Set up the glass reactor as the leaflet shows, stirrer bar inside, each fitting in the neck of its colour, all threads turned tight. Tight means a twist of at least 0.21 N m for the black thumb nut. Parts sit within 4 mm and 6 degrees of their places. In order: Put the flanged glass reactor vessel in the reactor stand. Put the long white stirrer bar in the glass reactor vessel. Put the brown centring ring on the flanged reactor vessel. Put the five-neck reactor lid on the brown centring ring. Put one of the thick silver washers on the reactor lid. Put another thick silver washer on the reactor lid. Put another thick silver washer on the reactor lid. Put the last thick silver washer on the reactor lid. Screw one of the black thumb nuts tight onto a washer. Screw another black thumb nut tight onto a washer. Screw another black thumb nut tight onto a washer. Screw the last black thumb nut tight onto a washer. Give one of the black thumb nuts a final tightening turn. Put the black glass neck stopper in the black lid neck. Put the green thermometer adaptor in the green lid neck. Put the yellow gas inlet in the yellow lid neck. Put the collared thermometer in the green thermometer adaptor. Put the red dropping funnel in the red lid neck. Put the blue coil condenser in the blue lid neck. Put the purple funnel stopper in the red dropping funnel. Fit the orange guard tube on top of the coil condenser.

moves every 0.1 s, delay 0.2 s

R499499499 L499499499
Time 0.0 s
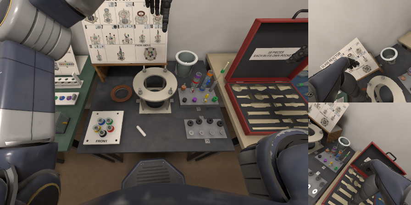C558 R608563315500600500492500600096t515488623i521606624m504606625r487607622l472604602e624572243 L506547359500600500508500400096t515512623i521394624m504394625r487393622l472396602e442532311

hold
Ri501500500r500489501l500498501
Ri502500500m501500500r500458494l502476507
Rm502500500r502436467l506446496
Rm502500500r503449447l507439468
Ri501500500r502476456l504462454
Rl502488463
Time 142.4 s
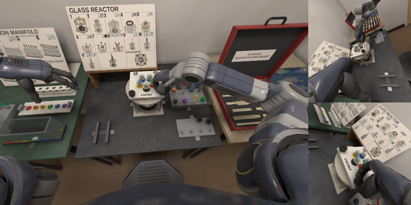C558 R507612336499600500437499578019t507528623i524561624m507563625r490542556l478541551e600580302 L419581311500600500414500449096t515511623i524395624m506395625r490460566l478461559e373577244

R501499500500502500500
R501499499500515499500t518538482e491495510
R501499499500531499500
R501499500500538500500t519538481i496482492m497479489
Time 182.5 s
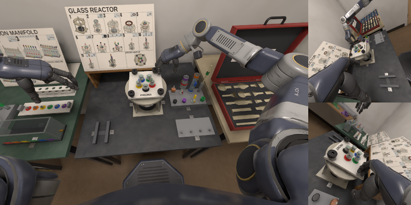C558 R513611366492600501400492501051t515512624i523581626m507575624r490540566l479540559e592563312 L419582311500600500414500449096t515511623i524395624m506395625r490460566l478461559e373577243

R486501515m499510501
R493499521
R500499520m498500500
R506499517m499496500
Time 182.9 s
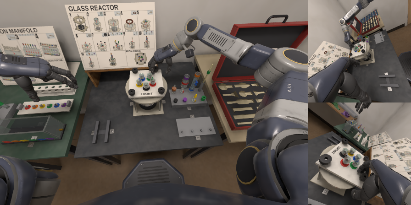C558 R506610370493600500400493500058t515512624i523582626m507587626r490540566l479540559e586561316 L419580311500600500414500449096t515511623i524395624m506395625r490460566l478461559e373576244

R511499514m499495500e492500503
R516500509i499495499e500498499
R520501503e506499497
R521500494500500500500i500491499
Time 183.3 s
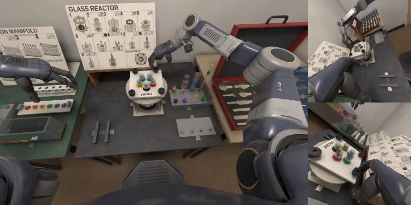C558 R508611376493600500400493500059t515512624i524587626m506585626r490540566l479540559e582562317 L419581310500600500414501449096t515511623i524395624m506395625r490460566l478461559e373577243

R518499485i502491500
R510500475i502493500
R502499471i502499501
R494500475i500502501m502500500e511498493
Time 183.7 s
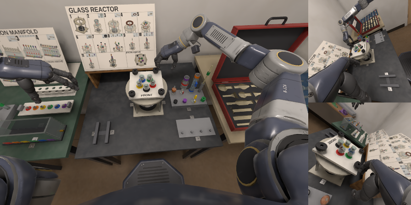C558 R515612375493600500400493501055t515512624i522579625m506583626r490540566l479540559e588562314 L419582310500600500414500449096t515511623i524395624m506395625r490460566l478461559e373577243

R484501480i500504500m502503500e501498499
R479502488i500503500m502508501e492498506
R478504498m502510501
R481503508m501513502
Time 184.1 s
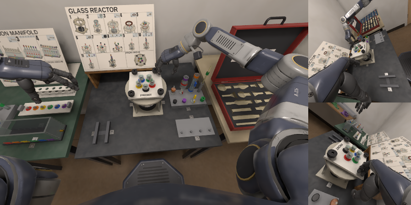C558 R514611366492600501400492501051t515512624i524580626m506575624r490540566l479540559e593563311 L419582310500600500414500449096t515511623i524395624m506395625r490460566l478461559e373577243

R486501515m500511501
R493500521m499508501
R500499521m498502500
R506499516m499496500
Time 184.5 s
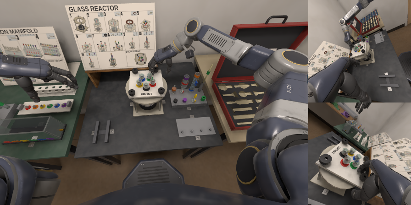C558 R507610368493600500400493500058t515512624i524582625m509587625r490540566l479540559e588561315 L419580311500600500414500449096t515511623i524395624m506395625r490460566l478461559e373576244

R510499513i499498500m499494500e491498505
R508500508
R505500503i498493500
R503500499i499492500
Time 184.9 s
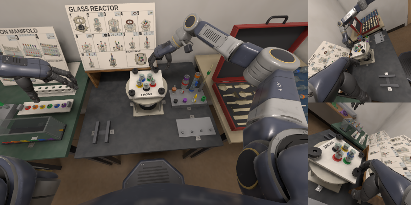C558 R508611376493600500400493500060t515512624i525587625m507585625r490540566l479540559e582561317 L419580310500600500414501449096t515511623i524395624m506395625r490460566l478461559e373576244

Ri499492500
Ri500492500
hold
Ri500492499
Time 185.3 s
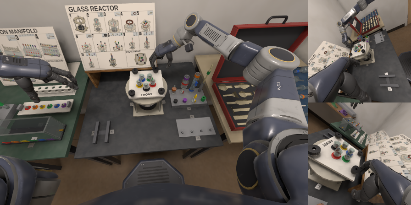C558 R508611377493600500400493500057t515512624i523585626m507583626r490540566l479540559e582561317 L419580310500600500414500449096t515511623i524395624m506395625r490460566l478461559e373576243

Ri501492499
hold
hold
R503500497
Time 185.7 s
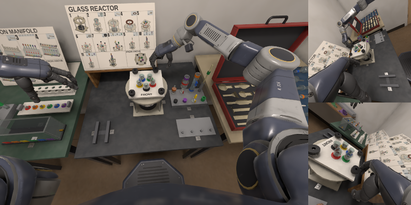C558 R508611377493600500400493500056t515511624i523582625m507583626r490540566l479540559e582561317 L419580310500600500414500449096t515511623i524395624m506395625r490460566l478461559e373576243

R510499498
R517499498
R519500492
R517500484i502497500
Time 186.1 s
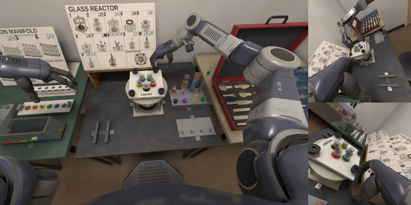C558 R511611378493600500400493501056t515512624i523581625m507583626r490540566l479540559e584561316 L419580310500600500414500449096t515511623i524395624m506395625r490460566l478461559e373576243

R510500476i502500501
R502499473i501504501e519499488
R493500475i499505501e510496494
R485501479i499504500e501497500
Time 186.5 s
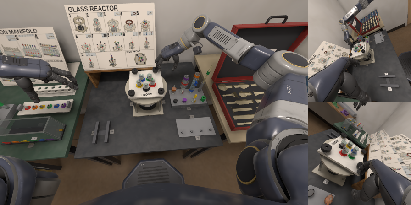C558 R516610372492600501400492501052t515512624i525577625m505580625r490540566l479540559e592562311 L419580310500600500414500449096t515511623i524395624m506395625r490460566l478461559e373576243

R480503488m502508501
R479503498m501510501
R481502508m500511502
R486501515m499510501
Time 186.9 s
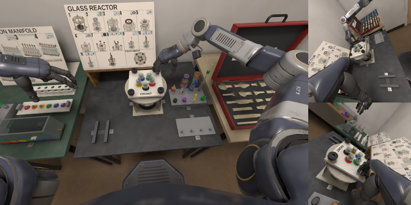C558 R510609366492600500400492500053t515512624i524582626m507577625r490540566l479540559e591560313 L419579311500600500414500449096t515511623i524395624m506395625r490460566l478461559e372575245

R494500521
R500500521m498501500e482499509
R505499517m499497500
R511499514m500495500
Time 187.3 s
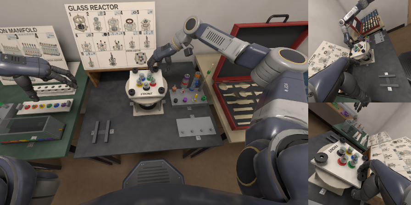C558 R506610371493600500400493500058t515512624i524582626m507587626r490540566l479540559e586561316 L419579311500600500414500449096t515511623i524395624m506395625r490460566l478461559e373575244

R517500509
R520500504i499493500
R521500495i499490500
R519500485i501489500
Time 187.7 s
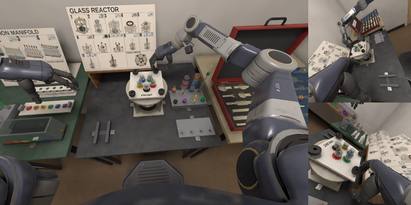C558 R510612378492600500400492500060t515512624i523589625m507583626r490540566l479540559e584563317 L419582310500600500414500449096t515511623i524395624m506395625r490460566l478461559e374577243

R511500475i501492500e521499488
R502499471i501498500e519497489
R493499475i501503500e511498493
R484501480m502504500e501500499
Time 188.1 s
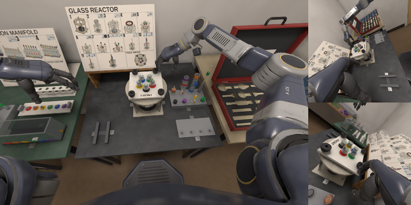C558 R516612372493600501400493501053t515511624i523578625m505581625r490540566l479540559e592562311 L419581310500600500414500449096t515511623i524395624m506395625r490460566l478461559e373577243

R480503489i500504500m502508500e492501505
R478504497i500502500m502511501e486500510
R479504504m502518503
R480504509m501525506
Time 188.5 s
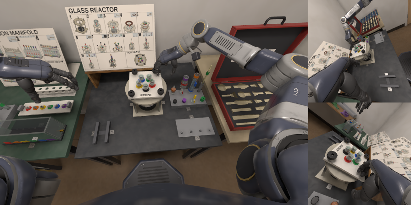C558 R511611366492600501400492501048t515512624i524582625m506567621r490540566l479540559e591562312 L419581311500600500414500449096t515511623i524395624m506395625r490460566l478461559e372577244

R482504507m501532507
R483506504t500504500i500496500m500525508
R481505507500497496500
R478504512500493494500t500505500m500523510
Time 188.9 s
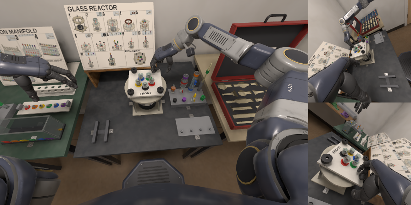C558 R507608369492600500400492500044t515512624i524582625m507559617r490540566l479540559e587560316 L418579311500600501414500449096t515511623i524395624m506395625r490460566l478461559e372575246

R479503514501487495500t500505500i500495500m500522510
R481503514501483497500t500507500i500497500m500519511e464497514
R483503505500483499500t501520497i499490499m501517511r500500497l500500498
R486503499500487500500t501525494i498487498m501512511
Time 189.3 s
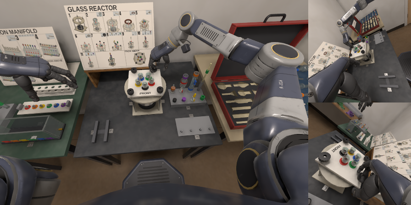C558 R504609372499600500401499486029t516518624i524577625m505546612r490540566l479540559e575558321 L418579311500600500414500449096t515511623i524395624m506395625r490460566l478461559e371575245

R489503495500492500500t503530489i497481496m501510510r500500497l500500497
Rt503525488i498482495m501509509r500500497l501500498
R494502494t504530486i497478494m500505508r500500497l501501498
R494502494499503500500i497478494m500504508r500500497l501501498
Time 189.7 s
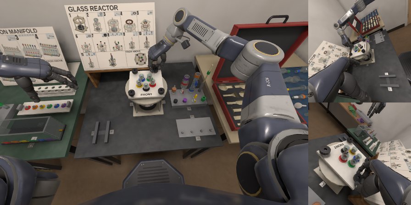C558 R503610372500600501404500472006t516535621i524572625m505540611r490540563l479540557e571559321 L419580310500600500414500449096t515511623i524395624m506395625r490460566l478461559e373576243

R495503495499520500500t504531485i497477493m500502506r500500497l500500498
R496503495499538500500t505534483i498476493m500502505l500500498e534494488
R496503496500545500500t505535482r500501497l500500498e532481486
R495503496500545501500e521469488
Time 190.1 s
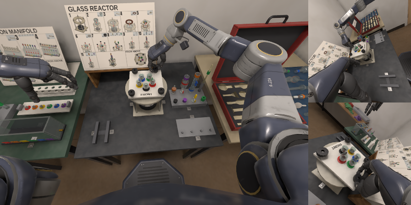C558 R502610372500600500400500493005t516534622i524569625m505537612r490540559l479540554e580557318 L419580310500600500414500449096t515511623i524395624m506395625r490460566l478461559e373576243

R495503496499540501500t505535483i496478493l500501498e508462491
R495504497499534501500t505536482m500502503r500501499e496459494
R495504498500529501500e488462496
R495503498500524501500e483467497
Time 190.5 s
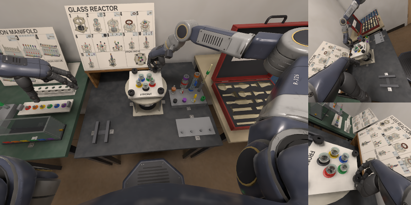C558 R502610372501600501412500548004t515533623i526568626m505537613r490541557l479541552e585546315 L419580311500600500414500449096t515511623i524395624m506395625r490460566l478461559e372576244

R495503499500514501500t505535482r499501499e486480499
R495503500500505501500
hold
hold
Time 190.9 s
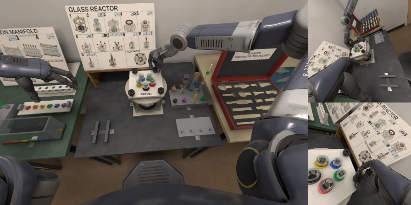C558 R502610372500600501434500575004t516534623i525568626m505537613r490542556l478541551e581531313 L419580311500600500414500449096t515511623i524395624m506395625r490460566l478461559e373576245

Rt505529487i496482494m499502502r500501500
Rt502512497i498493499m500501501
Rt500499500i500501500m500501500r500499500
Rt500498500i501502500m501502501r500499500
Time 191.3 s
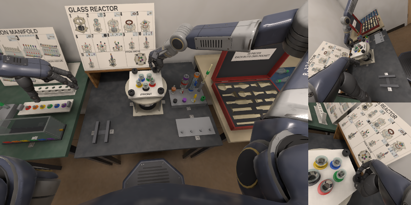C558 R502610372500600501435500576004t515533623i525569626m505537613r490543556l478541551e580531313 L419580311500600500414500449096t515511623i524395624m506395625r490460566l478461559e372576245

Rt500498500i501504500m500505502
Rt500498499i500505500m499507503
Rt499491500i499510500m497528511r500499502l501498502
Rt499490500i499507499m497539514r500499506l500498505
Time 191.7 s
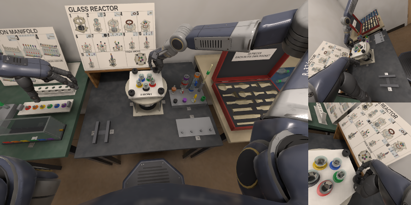C558 R502611372500600500435500576010t516528623i525572626m507535609r490542556l478541551e581531312 L419580311500600500414500449096t515511623i524395624m506395625r490460566l478461559e373576244

Rt499492501i499502499m501549515l501498505
Rt500497501i499496500m505548513l500500503
Rm508537505r500500502l500500502
Rm501501501r500500502l500500502
